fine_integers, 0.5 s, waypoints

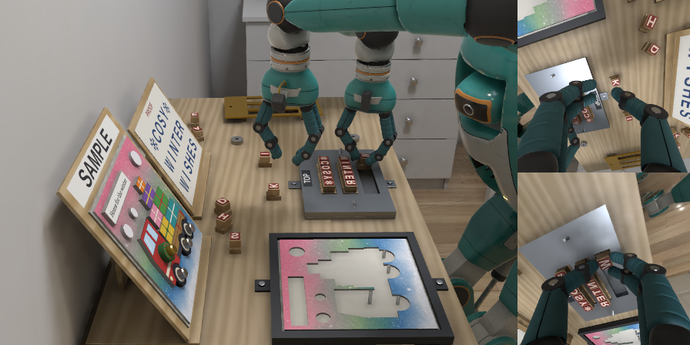R 378 32 892, 3 3 -100, -85 52 -1, 14, tips 0 -16 145, 12 17 147, -12 13 146. L 542 110 954, 0 -1 -100, 87 -49 1, 20, tips 0 19 146, 12 -18 146, -12 -18 147. Base. Camera 759 965 1408, -17 -86 -49, -98 20 -1
37843,3227,89188,-15172,27072,139,1366,0,-1579,14502,1152,1666,14666,-1152,1328,14594,54214,10995,95421,27040,15741,-91,2045,0,1948,14576,1151,-1803,14622,-1151,-1811,14686,0,0,0

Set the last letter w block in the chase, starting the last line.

37802,3095,88859,-15174,27058,98,1222,0,-1468,14494,1151,1465,14568,-1151,1376,14553,54197,11005,95431,27040,15741,-89,2218,0,2153,14575,1151,-2010,14669,-1152,-2018,14685,-9,4,-1
